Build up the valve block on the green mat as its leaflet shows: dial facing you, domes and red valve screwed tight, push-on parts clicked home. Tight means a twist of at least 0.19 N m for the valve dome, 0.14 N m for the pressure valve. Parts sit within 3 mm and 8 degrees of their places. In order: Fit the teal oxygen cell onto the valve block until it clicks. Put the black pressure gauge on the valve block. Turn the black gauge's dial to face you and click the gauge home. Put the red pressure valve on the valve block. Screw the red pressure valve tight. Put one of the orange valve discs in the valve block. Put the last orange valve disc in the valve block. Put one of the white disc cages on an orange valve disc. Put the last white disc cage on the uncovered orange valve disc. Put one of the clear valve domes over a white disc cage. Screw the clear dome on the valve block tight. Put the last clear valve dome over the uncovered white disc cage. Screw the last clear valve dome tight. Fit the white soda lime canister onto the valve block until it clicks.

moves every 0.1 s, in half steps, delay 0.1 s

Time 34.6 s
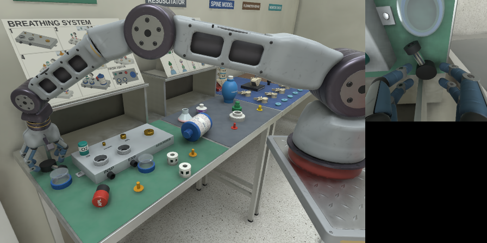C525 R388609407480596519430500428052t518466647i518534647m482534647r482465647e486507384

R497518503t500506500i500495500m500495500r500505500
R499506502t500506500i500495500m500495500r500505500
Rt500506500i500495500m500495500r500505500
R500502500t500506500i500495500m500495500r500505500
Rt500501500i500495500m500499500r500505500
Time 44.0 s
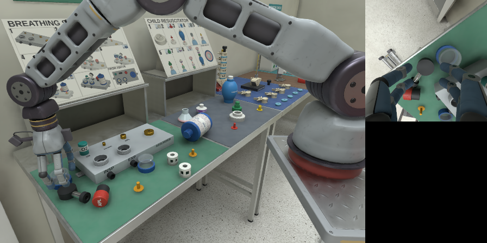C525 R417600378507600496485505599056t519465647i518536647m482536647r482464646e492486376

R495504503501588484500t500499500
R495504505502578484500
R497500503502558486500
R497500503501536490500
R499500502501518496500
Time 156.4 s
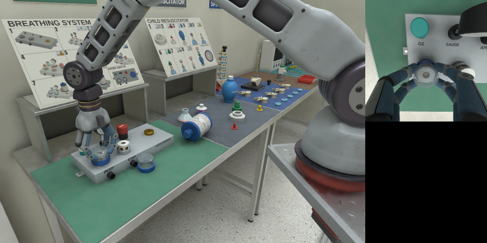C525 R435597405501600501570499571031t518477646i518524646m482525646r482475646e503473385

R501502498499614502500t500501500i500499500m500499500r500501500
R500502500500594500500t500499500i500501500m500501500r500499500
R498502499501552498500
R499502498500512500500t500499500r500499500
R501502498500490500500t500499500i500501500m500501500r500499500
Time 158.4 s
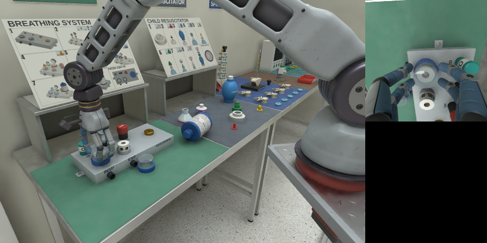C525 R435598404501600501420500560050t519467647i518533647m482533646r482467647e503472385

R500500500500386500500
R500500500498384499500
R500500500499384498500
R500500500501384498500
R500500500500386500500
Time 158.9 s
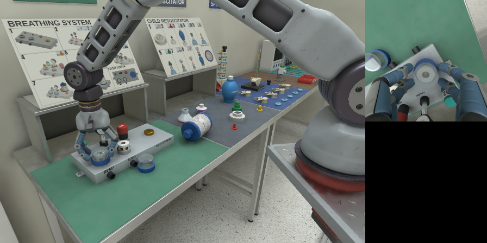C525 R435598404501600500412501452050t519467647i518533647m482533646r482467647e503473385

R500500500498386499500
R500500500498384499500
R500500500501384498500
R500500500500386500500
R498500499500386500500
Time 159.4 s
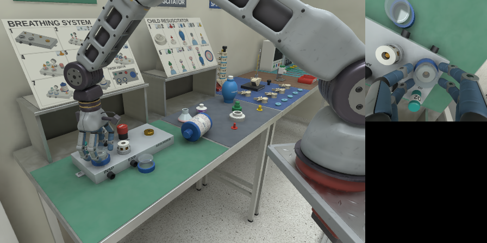C525 R435598404501600501487501401050t519467647i518533647m482533646r482467647e503473385

R500500500498384499500
R500500500499384498500t500503500i500497500m500497500r500504500
R500500500500386500500t500505500i500495500m500495500r500505500
R500500500500406500500t500505500i500495500r500506500
R500498500500448500500t500505500i500495500m500495500r500506500
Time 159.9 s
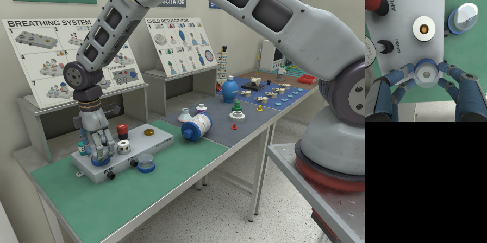C525 R434598404501600500584499446044t519470647i518530647m482530647r482471647e503473385

R500500500t500505500i500495500m500495500r500506500
Rt500505500i500495500m500495500r500506500
Rt500505500i500500499m500495500r500501500
Rt500503499i500494499m500495499r500506498
Rt500507498i500487497m500489497r500513496
Rt500511496i500481494m500482494r500519493
Rt500511496r500518494
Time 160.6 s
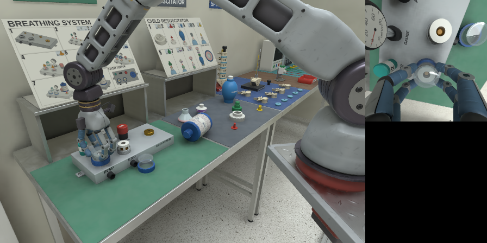C525 R435598404501600500591499458033t519476646i518525647m482525646r482476647e503473385

R500500500500520500500m500484495
R500500500500562500500m500485495
R500500500500594500500i500484495
R500500500502608501500
R500500500502610501500
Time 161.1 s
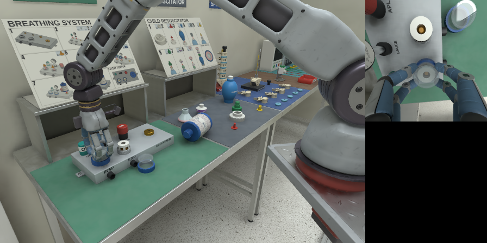C525 R435598404501600500561499421033t519476646i518525646m482524646r482476646e503473385

R500500500502610501500
R500500500499608502500
R500500500499608502500
R500500500500610500500
R500500500502610501500
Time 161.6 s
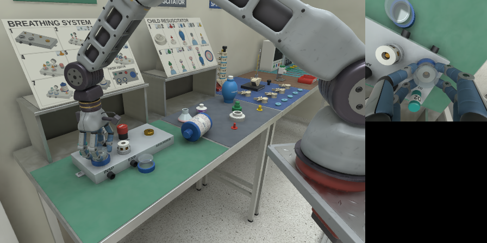C525 R435598404501600500468501405033t519476646i518525646m482524646r482476646e503473385

R500500500502610501500
R498500499500610500500
R498500499500610500500
R498500499502610501500
R498500499501610502500
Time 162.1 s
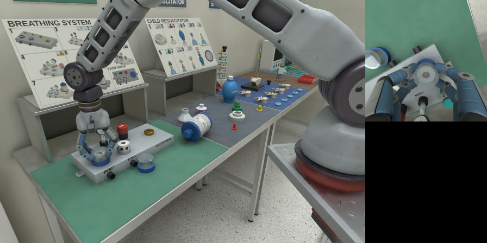C525 R435598404502600500403502475033t519476646i518525646m482524646r482476647e503473385

R498500499501610502500
R498500499502610501500
R498500499502608501500
R498500499501608502500
R498500499501610502500
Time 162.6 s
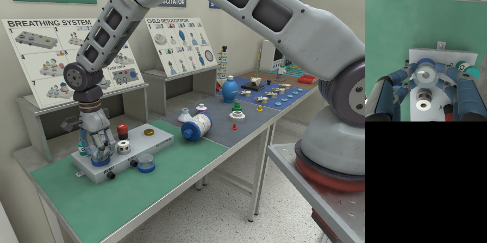C525 R435598404501600501433500574033t519476646i518525646m482524646r482476647e503473385

R498500499500610500500
R498500499500610500500
R498500499502610501500
R498500499502610501500
R498500499502610501500
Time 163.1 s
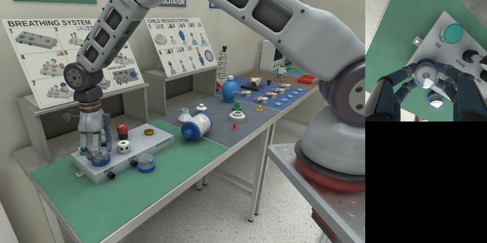C525 R435598404502600500516499599033t519476646i518525646m482524646r482476647e503473385

R498500501501610502500
R498500501501608502500
R499500502502608501500
R500500500502610501500t500506499i500491498m500491498r500510498
R500500500500610500500t500501500i500499500m500499500r500501500
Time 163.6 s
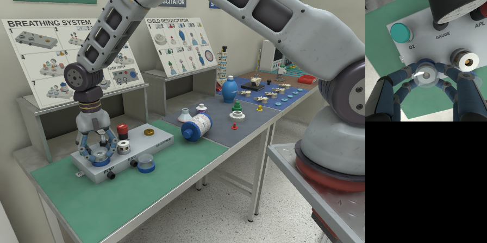C525 R435598404501600501591499541033t519476646i518525646m482525646r482476646e503473385

R500500500500590500500t500499500i500501500m500501500r500499500
R499500502500548500500
R500500500500512500500t500499500m500500499r500499500
R500500500500492500500i500501500m500501500
R500500500500470500500t500496500i500504500m500504500r500496500
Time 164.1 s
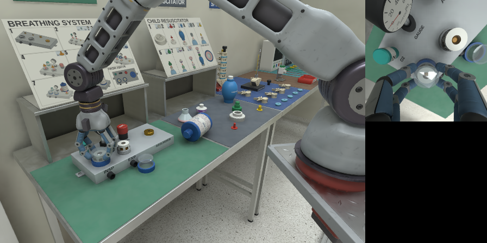C525 R435598404501600500600499494037t519474646i518527646m482527646r482474647e503473385

R500500500500438500500t500492500i500507500m500507501r500491500
R500500500501416498500t500494500m500508500r500493500
R500500500501410498500i500503500m500504500r500496500
R500500500500408500500m500501500
R500500500498408499500m500499500
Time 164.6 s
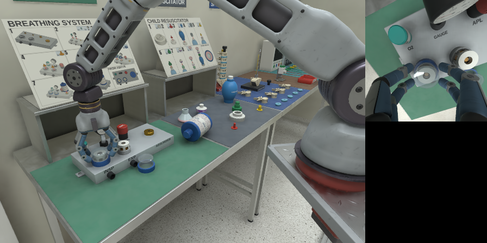C525 R435598404501600501585498552050t519467646i518533646m482534646r482467647e503473385

R500500500498408499500
R500502500500408500500
R500500500500424500500t499503500i500497500m500497500r500504500
R500500500500458500500t499505500i500495500m500495500r500505500
R500500500500486500500m500495500r500505500
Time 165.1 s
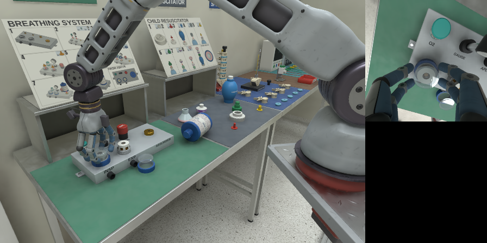C525 R435598404501600501525499597045t518470646i518531646m482531647r482469647e503473385

Rt500505500i500495500m500495500r500506500
Rt500505500i500495500m500495500r500506500
Ri500495500m500495500r500506500
Rt500499500i500495500m500499500r500501500
Rt500503499i500496499m500496499r500505498
Rt500508498i500490497m500489497r500512496
Rt500512496i500485495m500483495r500518494
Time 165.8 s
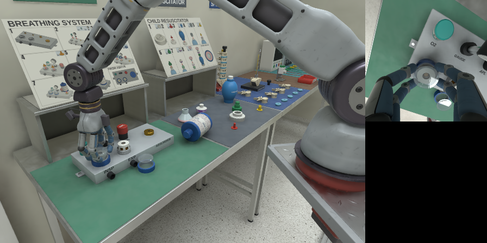C525 R435598404501600501524499597034t518475646i518525646m482526647r482475647e503473385

Rt500512496i500484495m500483495r500518494
R500500500500514500500
R500498500500546500500
R500498500500564500500m500483495r500517495
R500500500500556500500
R500500500500544500500
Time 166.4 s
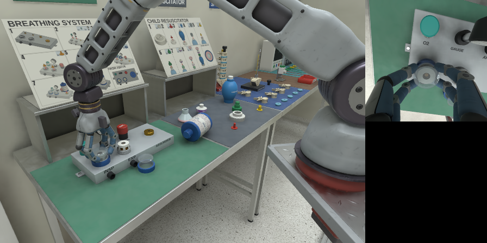C525 R435599404501600501557499582032t518476646i518524646m482526646r482476646e503473385

R500498500500538500500
R500500500500538500500
R500500500500538500500
R500498500500538500500
R500500500500538500500
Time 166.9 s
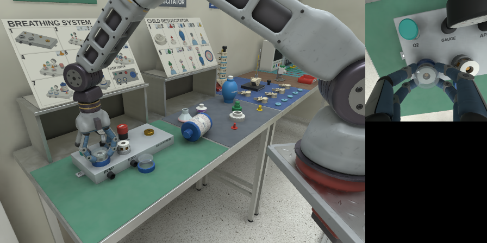C525 R435599404502600500579499561032t518476646i518524646m482526646r482476646e503473385

R500500500502534501500
R500500500502524501500
R500500500499518502500
R500500500500494500500
hold
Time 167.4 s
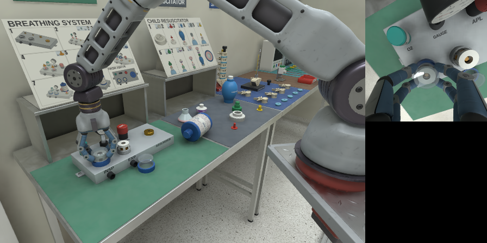C525 R435599404501600500590499543032t518476646i518524646m482526646r482476646e503473385

hold
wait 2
R500500500500498500500t500506499i500491498m500491498r500509498
R500500500500496500500t500501500i500499500m500499500r500501500
Rt500499500i500501500m500501500r500499500
hold
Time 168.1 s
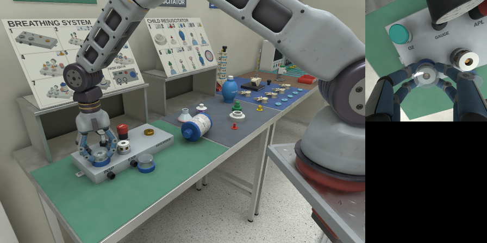C525 R435599404502600501588498548033t519476646i518525647m482526647r482475647e503473385

Rt500499500m500501500
Rt500499500i500501500m500501500r500499500
Rt500495500i500504500m500504500r500496500
Rt500491500i500508500m500508500r500491500
R501498498t500493500i500506500m500506500r500493500
R502490499m500503500r500496500
R502478501500496500500
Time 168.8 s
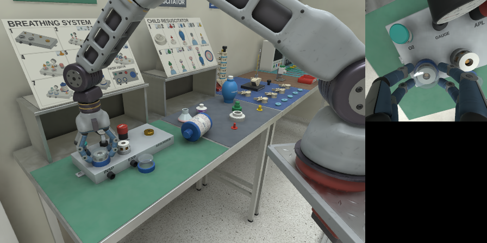C525 R435598404502600501587498549050t519467646i518533647m482534647r482467647e503473384

R508468502500478500500
R514466502498458499500t500499500i500502500m500501500r500499500
R522470502498434499500
R528476504500416500500
R532482505500406500500m500501500r500499500
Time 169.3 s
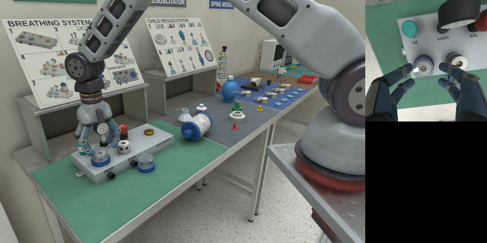C525 R437591405501600500570499571052t519466646i518534647m482534647r482466647e507467384

R533488507498402499500
R533494507499402498500
R534496505501400498500
R532498503500400500500
R532498505498400499500
